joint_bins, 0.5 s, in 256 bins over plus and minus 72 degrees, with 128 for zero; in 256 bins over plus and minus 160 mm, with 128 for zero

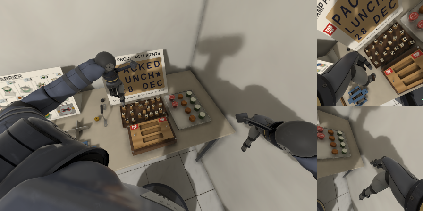R joints 52 45 -59 133 35 -98 69, 458 -147 260, 0 0 -100, 100 0 0, 96, tips 15 -12 123, 21 106 124, 4 106 125, -13 107 122, -28 104 102. L joints 5 65 -2 115 63 -101 68, 387 393 207, -37 -38 -85, -60 -60 53, 7, tips 16 -30 123, 16 -59 124, 6 -44 73, -10 -41 66, -21 -39 59. Torso joints 784. Base. Head 29 52. Camera 116 36 708, 53 30 -79, 49 -87 0

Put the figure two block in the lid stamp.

128 128 128 128 128 128 128 255 128 128 128 128 128 128 128 128 128 128 128 128 128 128 128 93 131 140 133 101 168 104 31 128 135 130 127 118 130 128 128 130 128 128 129 128 128 128 128 128 128 128 128 128
